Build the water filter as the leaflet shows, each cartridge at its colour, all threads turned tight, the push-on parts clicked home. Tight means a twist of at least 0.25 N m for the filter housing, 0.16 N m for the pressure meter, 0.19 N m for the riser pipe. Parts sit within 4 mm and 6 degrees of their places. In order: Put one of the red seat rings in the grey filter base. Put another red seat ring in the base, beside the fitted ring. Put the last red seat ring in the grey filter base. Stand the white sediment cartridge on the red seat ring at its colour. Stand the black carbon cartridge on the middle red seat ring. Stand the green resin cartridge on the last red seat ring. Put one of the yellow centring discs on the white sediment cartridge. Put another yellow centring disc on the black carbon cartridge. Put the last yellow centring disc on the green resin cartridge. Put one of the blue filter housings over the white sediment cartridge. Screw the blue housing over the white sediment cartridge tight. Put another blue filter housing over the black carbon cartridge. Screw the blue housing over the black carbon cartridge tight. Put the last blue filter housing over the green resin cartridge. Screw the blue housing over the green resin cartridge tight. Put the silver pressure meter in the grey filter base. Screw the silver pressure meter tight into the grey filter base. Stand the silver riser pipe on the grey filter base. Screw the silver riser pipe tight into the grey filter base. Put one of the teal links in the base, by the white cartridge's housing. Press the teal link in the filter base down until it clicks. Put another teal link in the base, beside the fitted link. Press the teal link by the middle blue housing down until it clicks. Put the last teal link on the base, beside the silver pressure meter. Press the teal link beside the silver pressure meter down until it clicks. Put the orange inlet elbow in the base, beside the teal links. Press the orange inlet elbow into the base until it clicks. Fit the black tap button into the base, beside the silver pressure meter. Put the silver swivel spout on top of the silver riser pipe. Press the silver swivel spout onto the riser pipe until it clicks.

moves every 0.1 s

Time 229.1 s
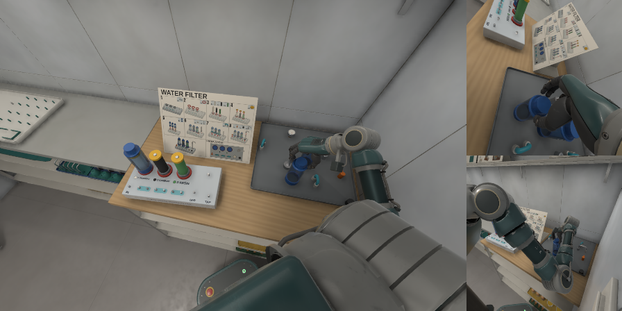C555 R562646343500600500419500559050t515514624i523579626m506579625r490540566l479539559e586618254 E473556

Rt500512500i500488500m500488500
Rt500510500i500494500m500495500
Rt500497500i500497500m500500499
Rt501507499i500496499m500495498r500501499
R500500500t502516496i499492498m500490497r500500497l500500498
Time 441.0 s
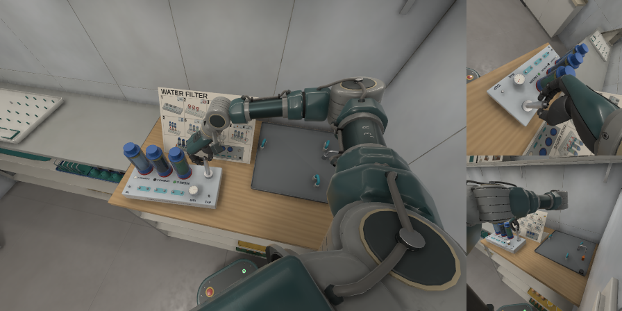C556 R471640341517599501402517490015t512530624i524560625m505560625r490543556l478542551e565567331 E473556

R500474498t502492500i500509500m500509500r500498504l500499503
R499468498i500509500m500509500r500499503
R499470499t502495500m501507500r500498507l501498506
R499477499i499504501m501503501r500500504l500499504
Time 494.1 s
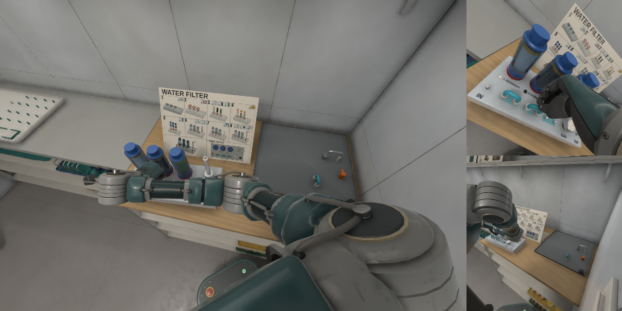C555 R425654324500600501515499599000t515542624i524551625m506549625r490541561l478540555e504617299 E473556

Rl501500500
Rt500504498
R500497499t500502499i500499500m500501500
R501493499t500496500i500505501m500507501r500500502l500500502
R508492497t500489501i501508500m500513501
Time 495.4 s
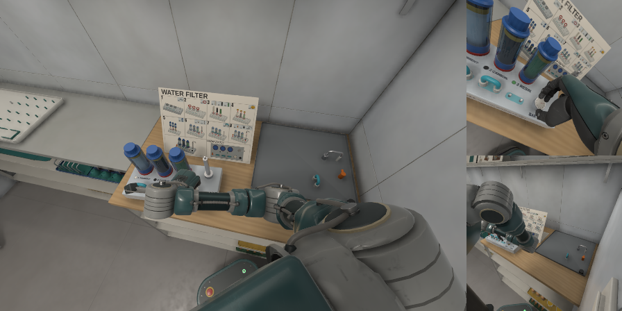C556 R456652317498600502520499598023t515527624i524565626m506566625r490540566l479539559e532626295 E473556

R557505486502515500500e536527434
R558504490502517501500e536516444
R558505493503518501500e536508454
R558505495503519500500e533504455
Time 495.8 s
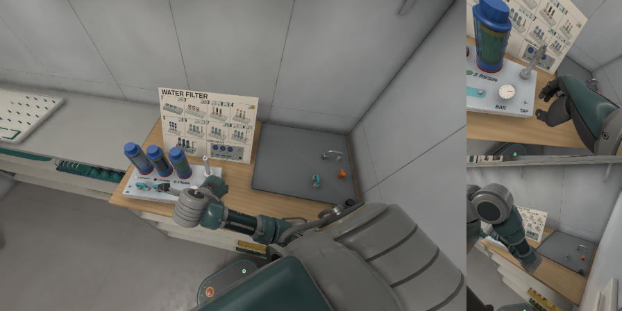C555 R482655314497600505544497590023t515527624i524565626m506566625r490540566l479539560e547634272 E473556

R557505496503520500500e526502448
R557504498503521500500e518500441
R557505499503521500500e511498439
R557505502503522500500e509495449
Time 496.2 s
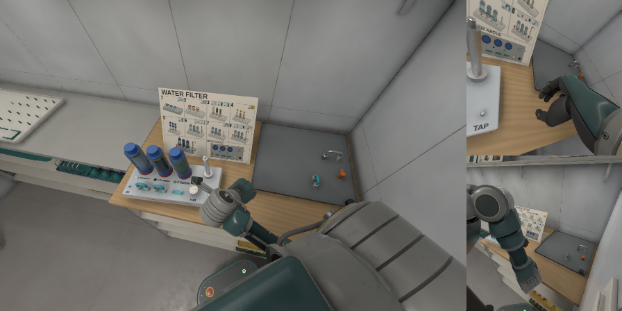C555 R505657314498600508567495574023t515527624i524565626m506566625r490540566l479539560e556634251 E473556

R557505504504522500500e512493465
R557505507504522500500e515493479
R557505509504522499500e515494487
R556505511503522499500e511495492
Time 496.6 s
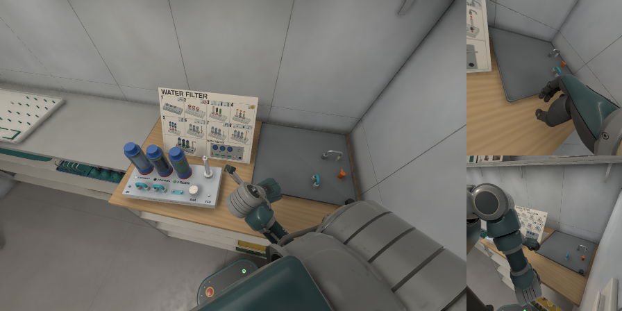C555 R528658318501599514586492550023t515527624i524565626m506566625r490540566l479539560e561631240 E473556

R555504513503522499500e508496496
R554504515503521499500e506497500
R554504517503520499500e505499504
R554504519502519498500e505500509
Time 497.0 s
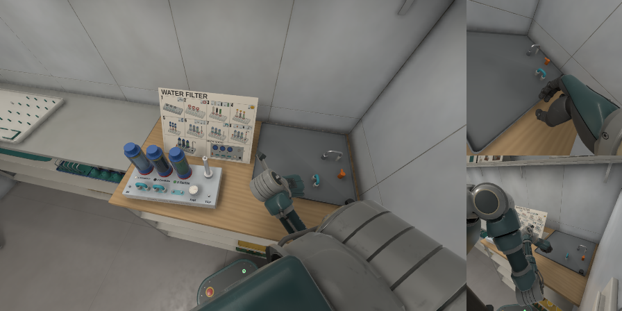C555 R551660324506599516597491523023t515527624i524565626m506566625r490540566l479539560e564630239 E473556

R553503520502517498500e505501513
R552503522502516498500e505500517
R552504522502515499500e506500519
R550503522502512499500e508499520
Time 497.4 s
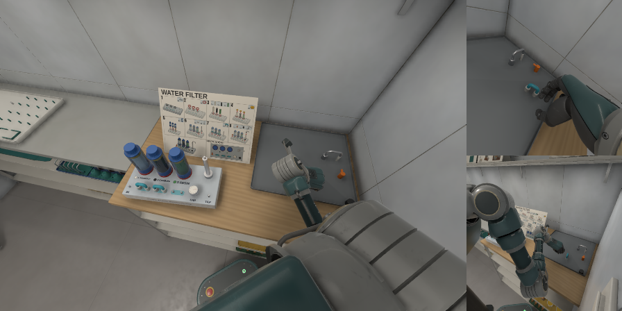C555 R572662333511598516599489501023t515527624i524565626m506566625r490540566l479539560e566630246 E473556

R547503521502509499500e511497518
R538503517501505499500
R526503511
R513503505
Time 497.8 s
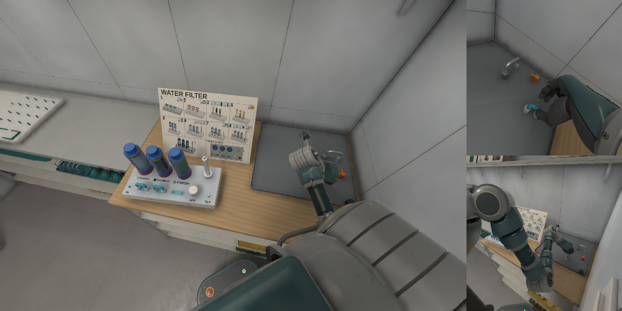C555 R586664340512598516599488495023t515527624i524565626m506566625r490540566l479539560e569629251 E473556

hold
hold
hold
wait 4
R498504500
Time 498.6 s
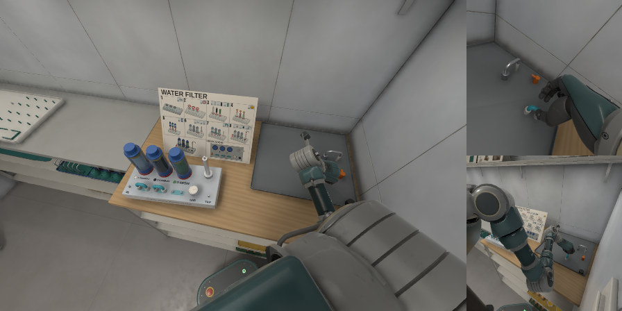C555 R586664340513598516599488495023t515527624i524565626m506566625r490540566l479539560e570629252 E473556

R497509501500501500500
R497513501
R498514500
R499513499
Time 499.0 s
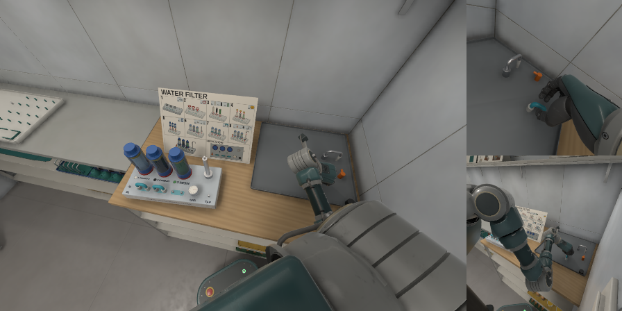C555 R586669340513598516599488494023t515527624i524565626m506566625r490540566l479539560e568630252 E473556

R500511499
R500507499
hold
hold
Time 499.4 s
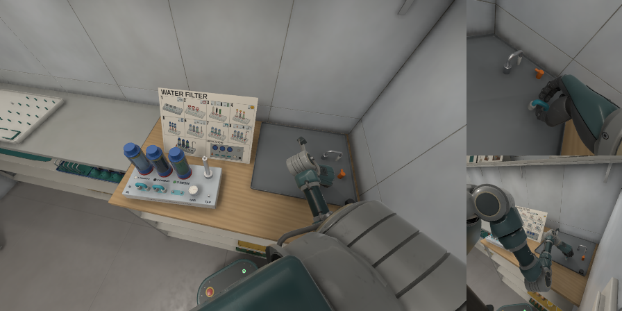C555 R586672341513598516599488494023t515527624i524565626m506566625r490540566l479539560e567630252 E473556

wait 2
Rt500502501i500496500m500497500
Rt500504501i500494500m500495500
Rt500504500i500493500m500495500
Rt499506500i500493500m500495500
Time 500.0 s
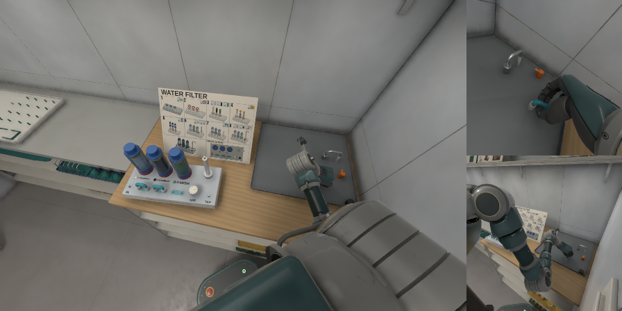C555 R586672340513598516599488494015t516530625i524560626m506562626r490540566l479539560e567630251 E473556

Rt499506500i500493500m500495500
Ri500493500m500495500
Rt500501500i500497499m500494500
Rt501507498i499495498m500498499
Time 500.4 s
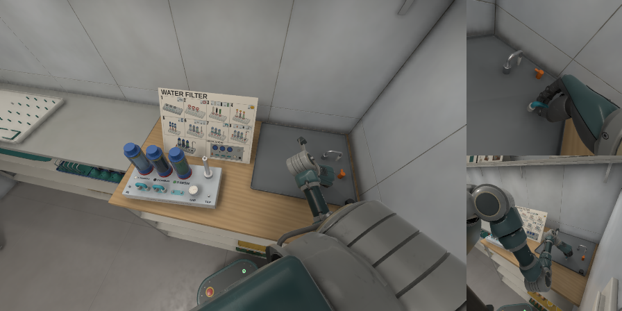C555 R586672341513598516599488494008t514533626i525555627m506557626r490540566l479539560e567630252 E473556

Rt502514495i498494497m500496497r500500497l500500498
R499499500t502519493i498492497m500495496l501500497
R497495499t502517494r500500497
R493491499t502515495r500500497l501501497
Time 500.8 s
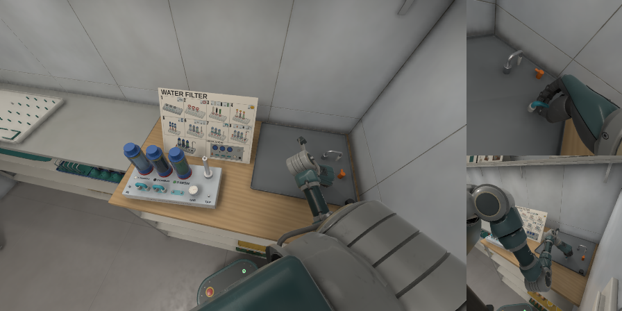C555 R585672341513598516599488494006t515535624i525555626m507558625r490540563l479539557e567630252 E473556

R481490497i497491496m499493497e497501502
R468489497501499499500r500500497l500500498e492504502
R455489496501496499500r500501497l500500498e488505500
R448489495501493500500e486506499
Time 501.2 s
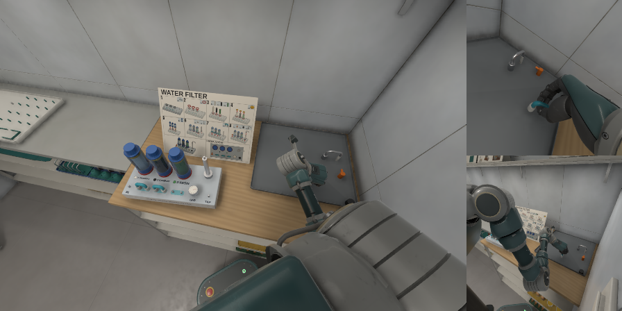C555 R574667339513598517599487496006t515535624i524556626m506557625r490540560l479540554e564631252 E473556

R444489494500489500500r500501497l500501498e487504498
R444490494500487500500e488504497
R444490495501485500500e490503498
R444491494501483501500r500501499l500501499e491503498
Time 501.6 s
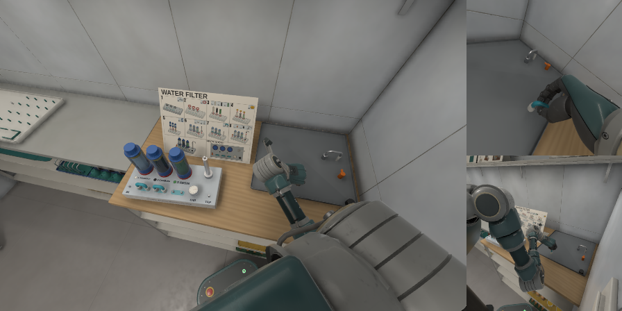C555 R552663337510597520598487513006t515535624i524556626m506557625r490541557l478541552e559633251 E473556

R444491494501482501500e492502499
R444490494501481501500e492502501
R444490493500480501500r500501499l500501499e492502504
R444491492500480500500e492503505
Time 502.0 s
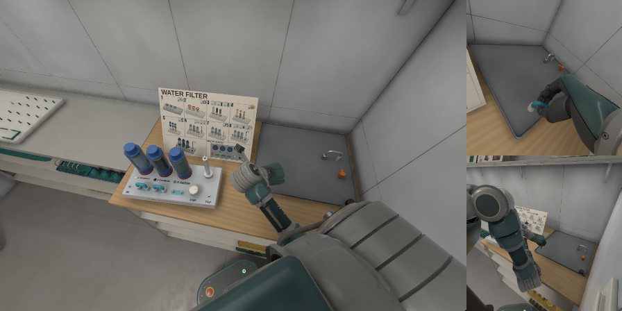C555 R530659335504597523592488538006t515535624i523556626m506557625r490542556l478542551e556634251 E473556

R444491492500479500500e491502506
R444490493500479501500e490502508
R445490493500479501500e489502509
R445491492500479500500e487503511
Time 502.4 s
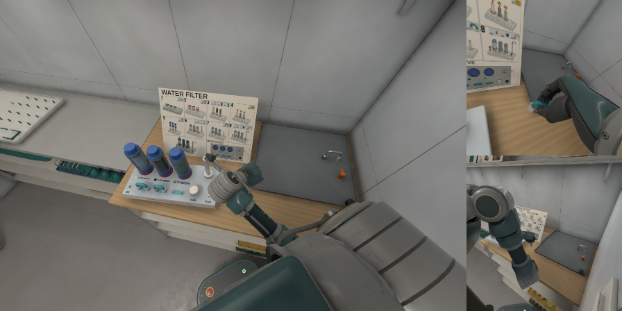C555 R510656333498597523580488559006t515535624i523556626m506557625r490543556l478542551e551635255 E473556

R445491491500478500500e485503512
R444490491500479500500e482503513
R444490491499480500500e479502513
R446491491499480499500e478501513
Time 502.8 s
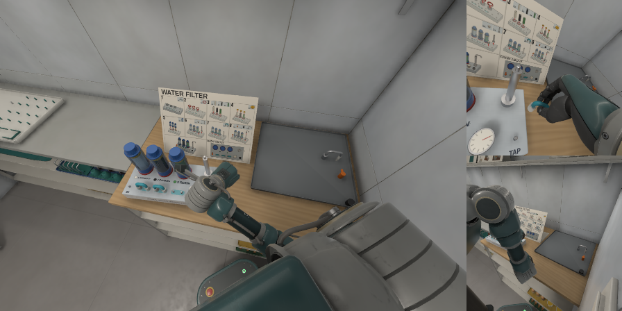C555 R487652329492597522559487580006t515535624i523556626m506557625r490543556l478542551e544636260 E473556

R451492492499482500500e479500512
R456493492500485500500e480500511
R457493492500487500500e479500510
R456494492500487500500
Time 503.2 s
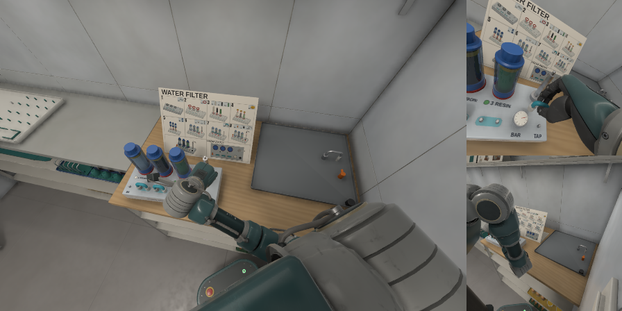C555 R466649326488598518536487592006t515535624i523556626m506557625r490543556l478542551e535636264 E473556

R454496492500487500500
R453500492500487500500
R456506492500488500500
R463511493500490500500e483497506
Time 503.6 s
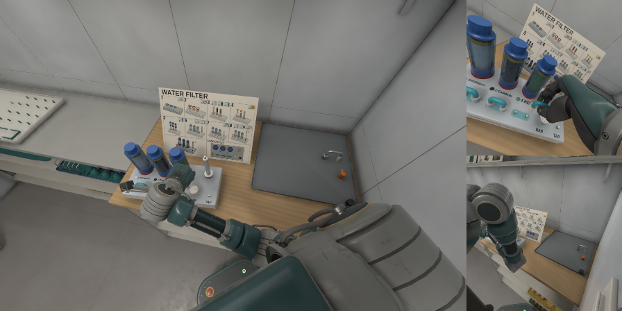C555 R448649323485598516520487597006t515535624i523556626m506557625r490543556l478542551e525635267 E473556

R478516495500493500500e494498504
R490517497500496500500e502500502
R499512498500498501500
hold
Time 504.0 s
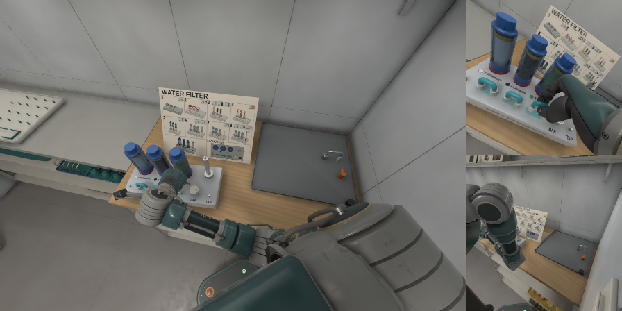C555 R442655321484598514513487598006t515535624i523556626m506557625r490543556l478542551e524635268 E473556

R500500499
hold
hold
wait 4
R500500499500501500500
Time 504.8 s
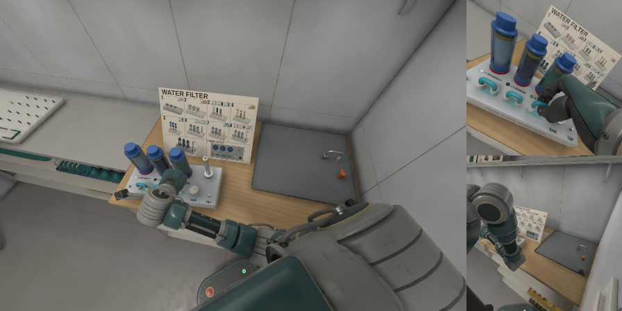C555 R442655321484598514513488598006t515535624i523556626m506557625r490543556l478542551e524635268 E473556

R500501499500504500500
R500502499500506500500
R500502500500507500500e493499503
R500503500500505499500e497498508
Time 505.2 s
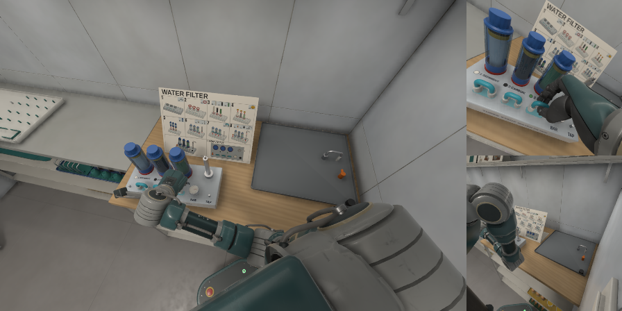C555 R442655322485598515521488597006t515535624i523556626m506557625r490543556l478542551e522635267 E473556

R500503500e500498510
R500504500500501500500e502499507
R501505499e503500504
R500505498
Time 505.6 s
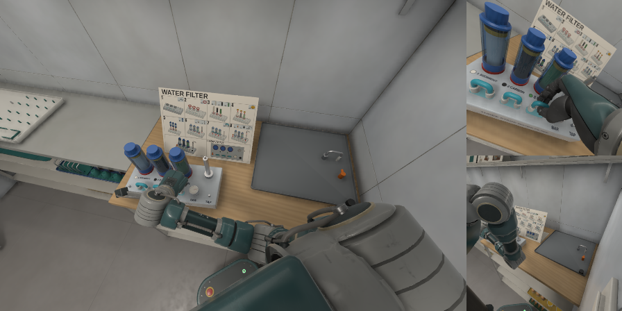C555 R442657322485598516522488597006t515535624i523556626m506557625r490543556l478542551e523634270 E473556

R500505498
R500505499
R500505499
R499505499
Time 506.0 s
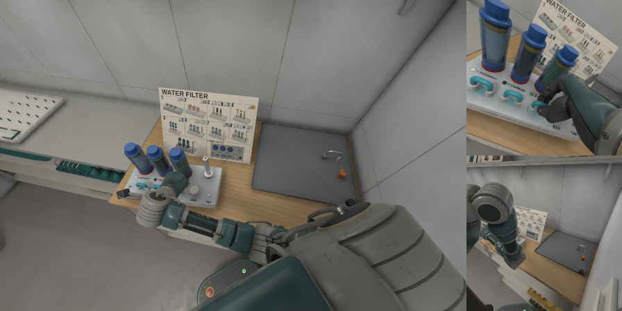C555 R442659322485598515522488597006t515535624i523556626m506557625r490543556l478542551e523634270 E473556

R499505499
R500504499
R500500499
hold
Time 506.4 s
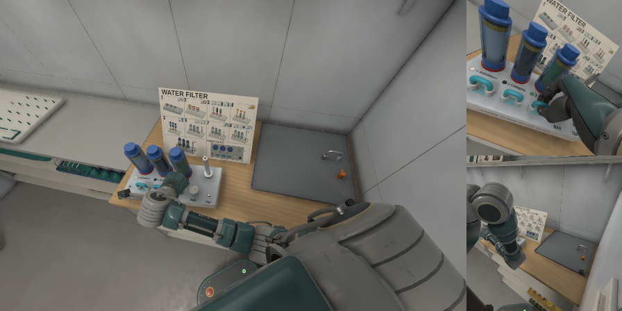C555 R442660322485598515522488597006t514535624i523556626m506557625r490543556l478542551e523635270 E473556

hold
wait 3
R500500498t501512496i499493497m500494497
R500499498t500505499i500497499m500498499
R499495499498500498500t500499500i500501500m500501500
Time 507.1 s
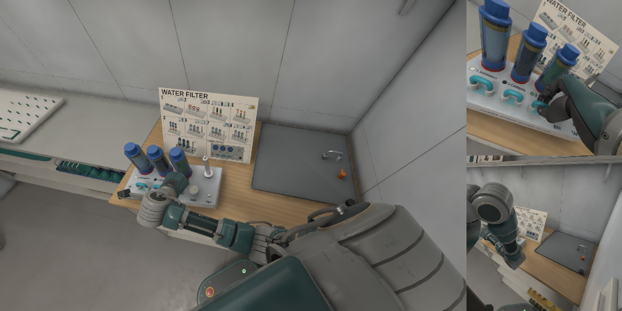C555 R442660322485598515522488597007t514535624i524556626m506557625r490543556l478542551e523635269 E473556

R499491499496500496500t500499500
R497489500493500493500t500499500i499502500m500502500e484494515
R498489499490500490500t500498500i499502500m500502500e482491523
R498491500490500491500t500497500i500504500m500503500e483490524
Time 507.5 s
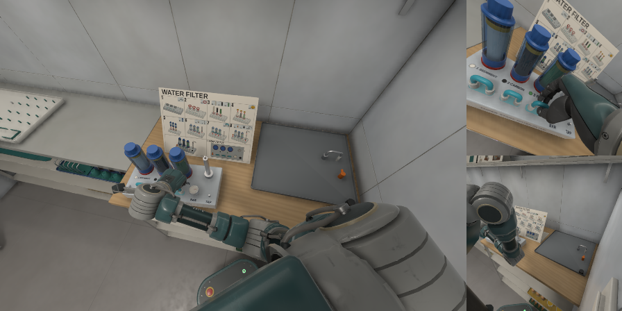C555 R442657322492599509521493598011t514533625i523558626m506559625r490543556l478542551e518633275 E473556

R499494499493500493500i500503500e488493517
R499497499496500496500t501500500i500504500r500500503l501498502e493496509
Ri500502500r500499504l500499502
R500499499r500498507l500499504
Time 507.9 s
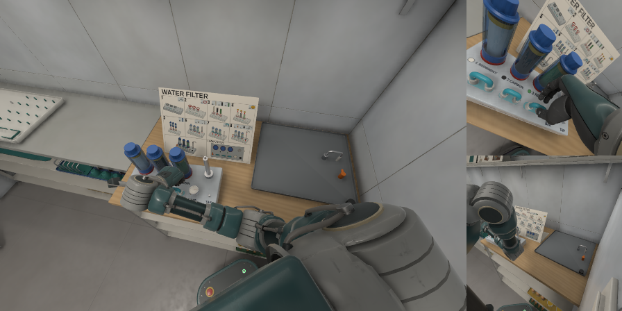C555 R442655321501600499521500598016t515531625i523562626m506562625r490542558l478541552e515631279 E473556

Rl500499503
Rr500500504l501498504
Rt500506500i500494500m500495500r500500504l501499505
hold
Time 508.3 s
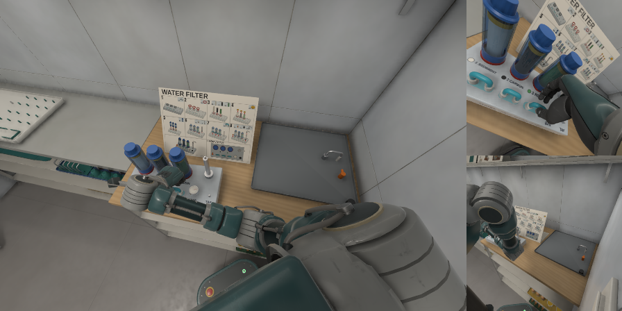C555 R442655321501600499521500598014t515533625i523561626m506561625r490541564l479539557e515631279 E473556

Rt500506500i500493500m500495500
Rt500505500i500493500m500494500l500500501
Rt500501500i500493500m500494500
Rt500506498i500496498m500498499
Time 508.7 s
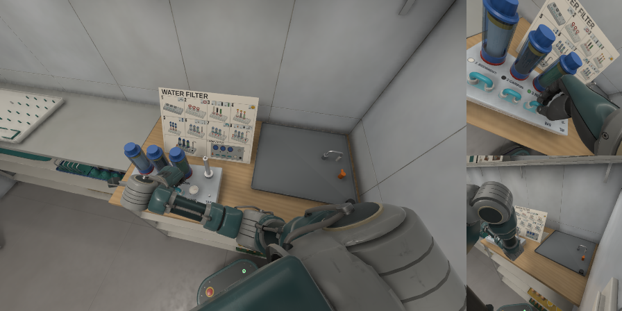C555 R442655322501600500521500598004t515536625i524554627m506555626r490541566l479539560e515631279 E473556

R500502499t501510496i499497497m500498497r500500498l500500498
R500504499t501513496i500498499m500497498r500500497
R500505499t501509498i499497498m500496499l501500497
R500506499t501508498i499495498m499496499r500500497
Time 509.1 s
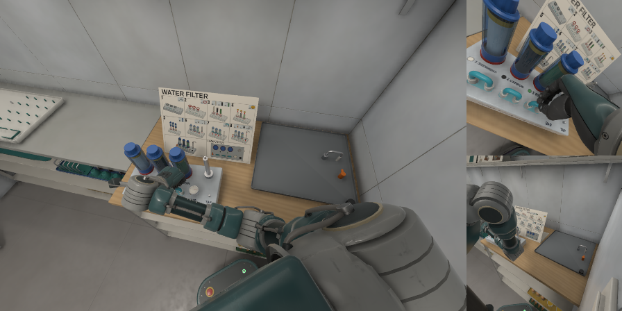C555 R442656322501600499521500598000t515543623i524552626m507552624r490541564l479539558e515631278 E473556

R500506498t501508498i498494498m499496499r500500497l500501498
R500508498t501509497i499494498m500496499l500501498
R500510497t501510496r499501498
R500511497t501511495i498493497m500497499r499501498l500500498
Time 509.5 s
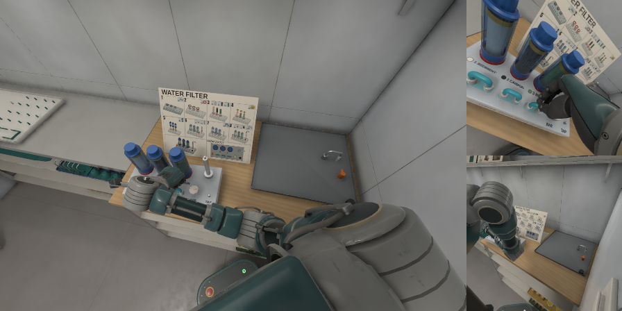C555 R442657322500600500521500598000t515543624i524551625m506550623r490541561l479540555e515631278 E473556

R500513497t501508497i498495498m500499500
R499515497t500505499i499497499m500500502
R500516497m500501502r500500501l501500501
R499500500500500500500
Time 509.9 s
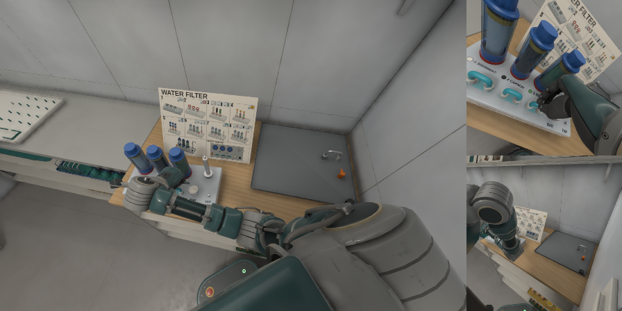C555 R441657323500600501521499598000t515543624i524551625m506549621r490541560l478540554e514631279 E473556

hold
Rt500506498r500500501l500500501
Rt501508497i499495498m500499500
Rt501509497i498495498
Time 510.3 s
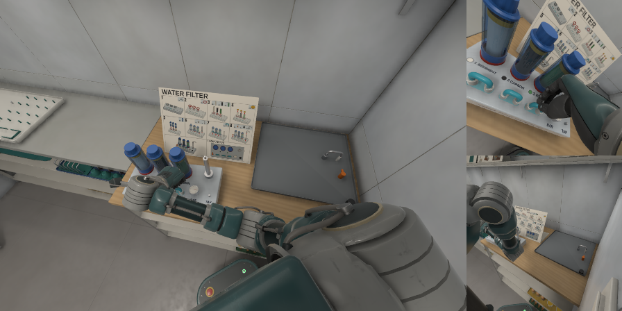C555 R442657323500600501521499598000t515543624i524550625m506550623r490541561l478540555e515631278 E473556

Rt501510496i498494498m500498500r500500499l500500499
Rt501511496r500500498
R500501498t501512495i498493497m500497499
R500498498t501513495r500501498l501501499e502498507
R500494498t501514495i498492497m500496499l501501499e502497511
R500491499t502515494l501501499e501496512
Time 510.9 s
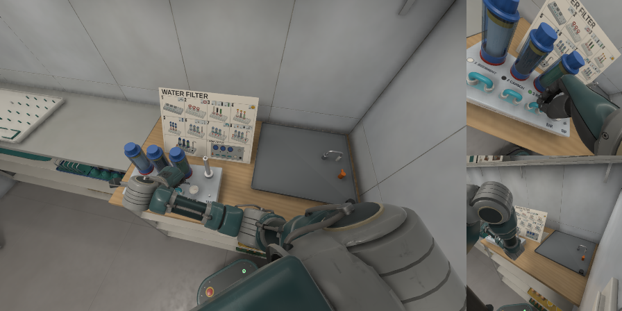C555 R442656322500600501521499598000t515544624i524551625m506550624r490542559l479541554e516630280 E473556

R500493499t502515493i497491496m499494497r500500499l500500499e500497508
R500496499t502517493i497490496m499493497r500500498l500500499
Rt502518492m499493496r500501498l500500499
Ri497489495m500493496l500501499
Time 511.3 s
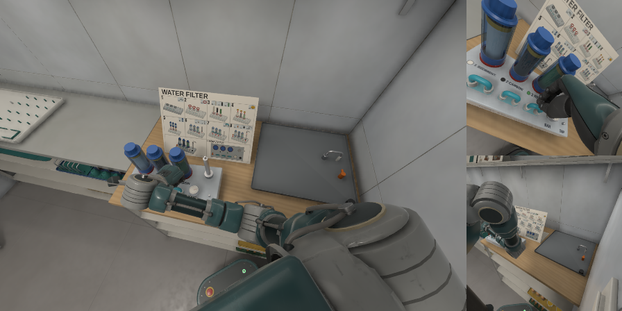C555 R442654322500600501521499598000t515545623i524551626m505549624r490542557l478541552e516630282 E473556

Rt502518492m500493496r500501499l500501499
R500498498t502517493i497491496m500494497l500500499
R503492497499498500500t501505497i499500499m499502500r500499502l501499501
R508486495498494499500t500488500i501509500m500514502r500499504l501498505
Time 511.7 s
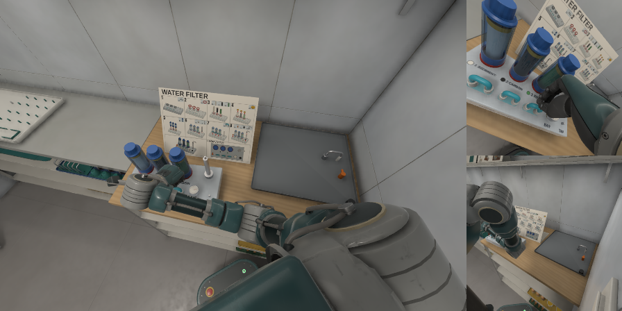C555 R442653322500600500520500598000t516546623i524551626m506550624r490543557l478541552e516630282 E473556

R519485491497487499500t499478501i501517501m499515502r500498508l501498507
R528488486495481498500i502515501m500517502r500499504
R533492484494478497500i500511500l500499504
R532496484493476496500t500496500r500500502
